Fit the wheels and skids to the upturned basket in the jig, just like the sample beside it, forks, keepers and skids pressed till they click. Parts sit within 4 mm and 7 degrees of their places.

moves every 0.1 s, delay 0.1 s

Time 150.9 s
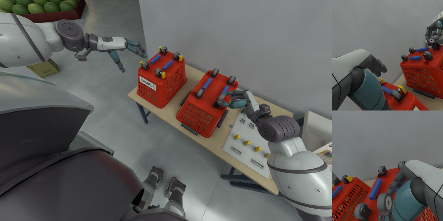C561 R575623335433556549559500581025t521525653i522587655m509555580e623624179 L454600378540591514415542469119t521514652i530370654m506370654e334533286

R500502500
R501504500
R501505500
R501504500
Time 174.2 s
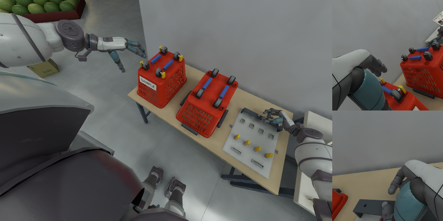C561 R679688342437563545559500581014t524534633i526583635m509554593e633615213 L454600378540591514415542469119t521514652i530370654m506370654e334533286

R493511506501500500500
R493510505
R494508504
R497506503
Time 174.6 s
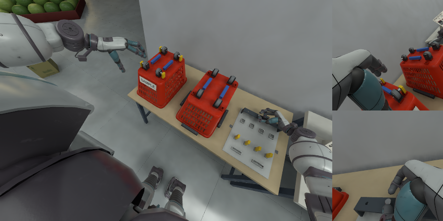C561 R676692345437563546559499581014t524534633i526583635m509554593e631618216 L454600378540591514415542469119t521514652i530370654m506370654e334533286

hold
hold
hold
R499502499i500498500
R498502499500499500500t500504500i500495500
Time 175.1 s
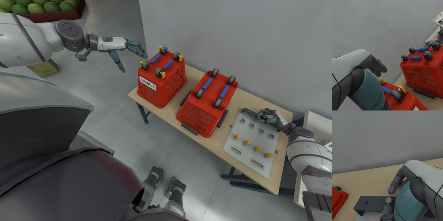C561 R676693345437563546559499581014t524534633i526583635m509554593e630618218 L454600378540591514415542469119t521514652i530370654m506370654e334533286

R499502500i501495500
Rt500504500i501495500
Ri501495500
Rt500502500i500495500
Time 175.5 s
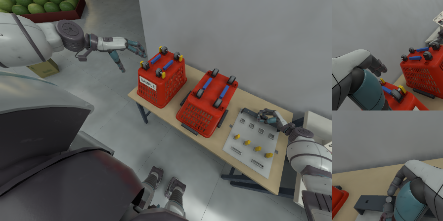C561 R676694345437563546558499581008t524537633i526577635m509554592e630618218 L454600378540591514415542469119t521514652i530370654m506370654e334533286

Rt500502500i500495500
Rt500503500i501495500
Rt500499500i500499499
Rt500502499i501498498m500500499
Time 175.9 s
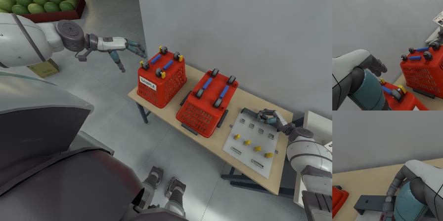C561 R676694345437563545558499581003t525539633i527572636m509554592e630618218 L454600378540591514415542469119t521514652i530370654m506370654e334533286

R499500500t500504498i501496497m500500496
R499495500t500505498
R500487500i500496499m500500496
R501477500t500503500i500497500m500500496
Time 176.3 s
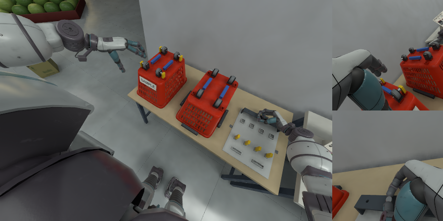C561 R675694345437563545558499581003t524539633i528572635m509554590e630618217 L454600378540591514415542468119t521514652i530370654m506370654e334533286

R500470499t500502500i500498500m500500496
R496462501499500499500t500503499i500497499m500500496e517482476
R492456503498500497500t501504498m500500497e522475474
R483453506496499495500i501496498m500501497e525467474
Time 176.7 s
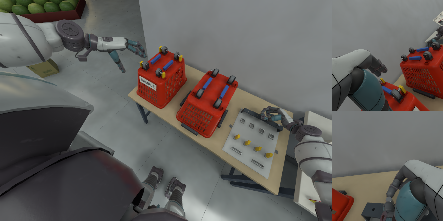C561 R675682345438564545558500581003t524539633i527572636m509554584e635614209 L454600378540591514415542469119t521514652i530370654m506370654e334533286

R474454508493498493500t501505498m500501497
R467455511491498491500i501495497m500501497
R462458512490498489500
R458462513489498488500t501506498i501494498
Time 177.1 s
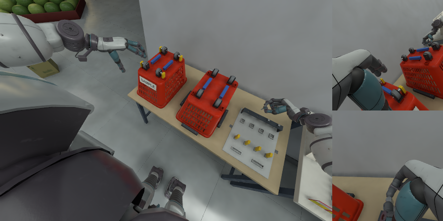C561 R665663348444574538557501582003t524540633i527571635m509555580e646598201 L454600378540591514415542469119t521514652i530370654m506370654e334533287

R456464513489498487500
R455467514489498487500
R454470514488498487500
R453471515488498488500
